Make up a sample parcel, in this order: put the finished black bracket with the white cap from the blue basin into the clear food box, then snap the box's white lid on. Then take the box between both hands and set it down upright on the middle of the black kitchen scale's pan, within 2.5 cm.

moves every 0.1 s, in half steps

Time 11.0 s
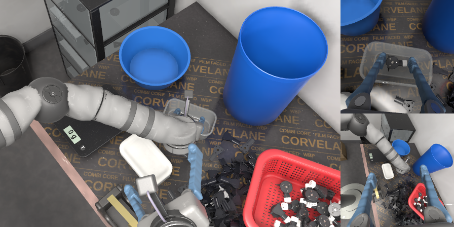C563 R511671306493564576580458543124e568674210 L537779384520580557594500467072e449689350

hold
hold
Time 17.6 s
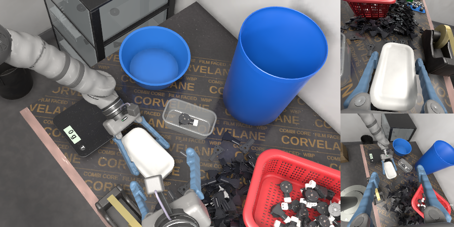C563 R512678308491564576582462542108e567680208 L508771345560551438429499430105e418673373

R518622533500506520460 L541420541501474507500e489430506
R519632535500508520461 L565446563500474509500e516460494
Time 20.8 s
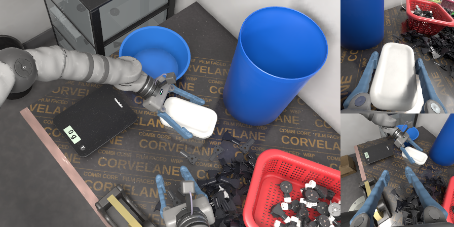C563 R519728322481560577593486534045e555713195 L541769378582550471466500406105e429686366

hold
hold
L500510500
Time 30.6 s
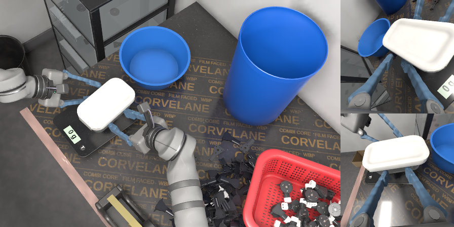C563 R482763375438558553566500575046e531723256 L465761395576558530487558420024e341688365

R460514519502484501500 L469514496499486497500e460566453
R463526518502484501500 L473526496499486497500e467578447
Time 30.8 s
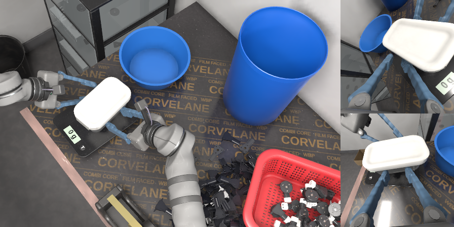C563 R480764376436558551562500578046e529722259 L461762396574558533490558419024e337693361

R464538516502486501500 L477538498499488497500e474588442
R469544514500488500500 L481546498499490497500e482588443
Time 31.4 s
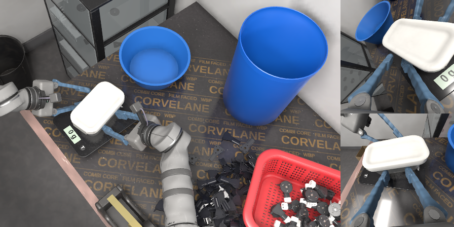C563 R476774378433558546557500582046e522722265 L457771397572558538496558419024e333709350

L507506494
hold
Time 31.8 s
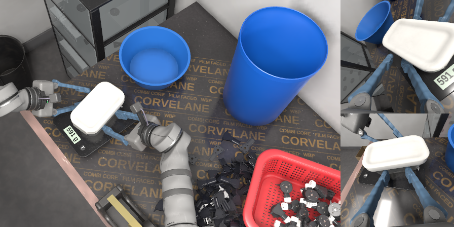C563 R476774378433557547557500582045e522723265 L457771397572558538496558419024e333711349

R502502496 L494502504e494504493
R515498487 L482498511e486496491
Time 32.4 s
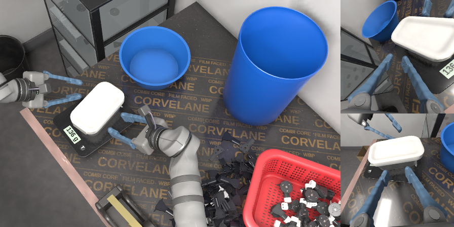C563 R482768373433558547557500582045e528722260 L450765401573557538496558419025e328706348

R541400473500498500540 L461402528500500500540e466390522
R538400476500498500540 L464400525500500500540e470384521
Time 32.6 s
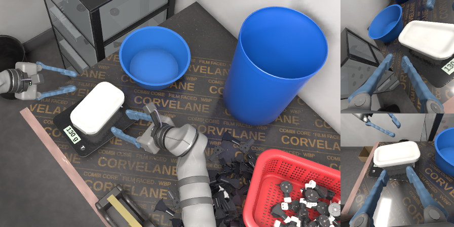C563 R485761371433558547557500582052e533719258 L447759403573557538496558419025e325697350

R532408478500500500540 L468408522500500500540
R524430482499500502540 L475428515500500500540
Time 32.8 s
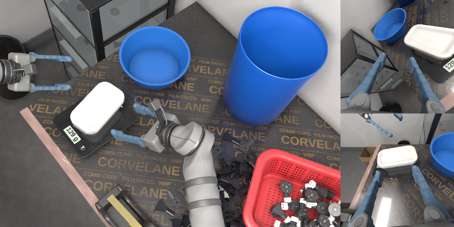C563 R489752369433558547557499582085e537716255 L444749405573557538496558419065e323687351

R517450488499498502539 L483450512500500500540
R508474493499498502500 L490474507500500500540
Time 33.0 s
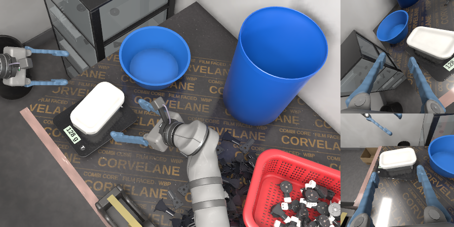C563 R490748368433558546557500582122e540714254 L443745406573558538496558419065e322681352

R503488497 L496488505500500500540
L497498501500500500540
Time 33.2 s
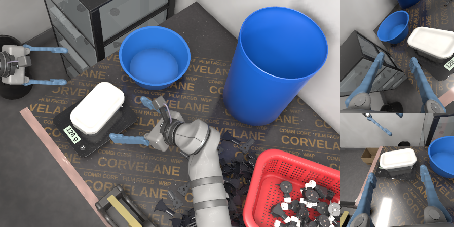C563 R490747368432557546557500583124e540714254 L442744406573558538496558419086e322679352

L500500500500500500540
L500500500500500500524
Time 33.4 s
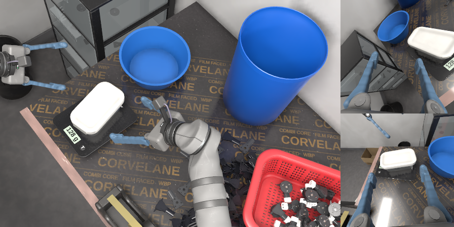C563 R490747368432557546556500583124e540714254 L442744406573558538496558419105e322679352

hold
hold
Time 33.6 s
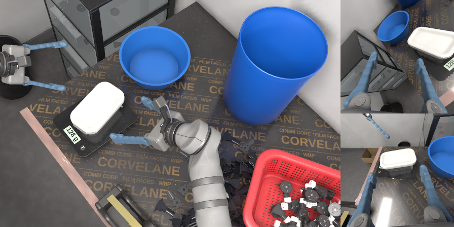C563 R490747368432557546556500583124e540714254 L442744406573558538496558419118e322679352

hold
hold
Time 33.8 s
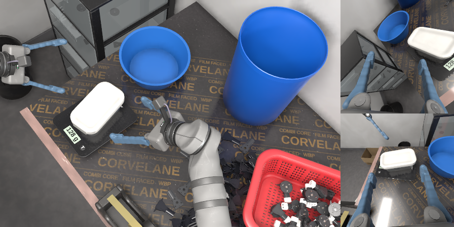C563 R490747368432557546556500583124e540714254 L442744406573558538496558419124e322679352

hold
hold
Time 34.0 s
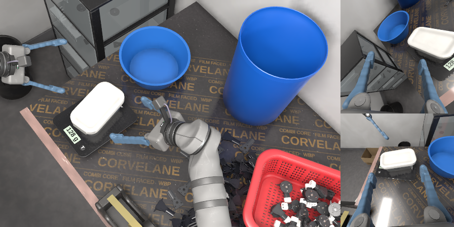C563 R490747368432557546556500583124e540714254 L442744406573558538496558419124e322679352

hold
hold
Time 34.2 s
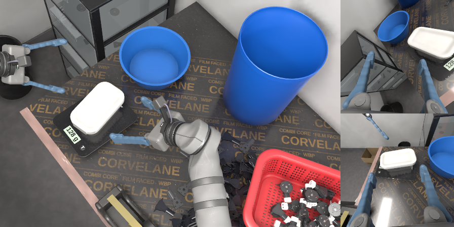C563 R490747368432557546556500583124e540714254 L442744406573558538496558419124e322679352

hold
hold
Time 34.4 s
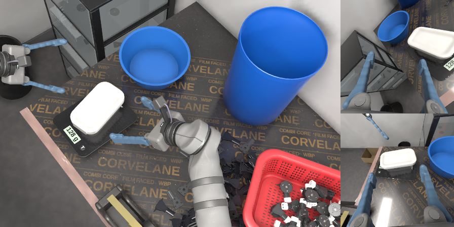C563 R490747368432557546556500583124e540714254 L442744406573558538496558419124e322679352

done
